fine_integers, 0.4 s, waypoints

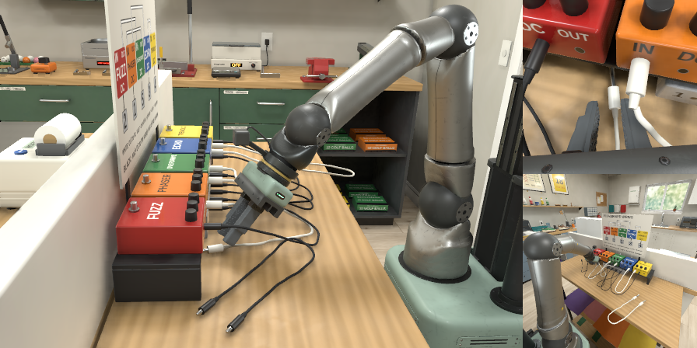R 532 235 35, 59 19 -79, 31 -95 0, 22. Camera 537 941 409, -7 -93 -35, -100 7 3
53223,23467,3530,-28401,-4564,-9865,2238

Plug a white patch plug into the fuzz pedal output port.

54200,23321,2406,-28408,-4443,-9807,2400
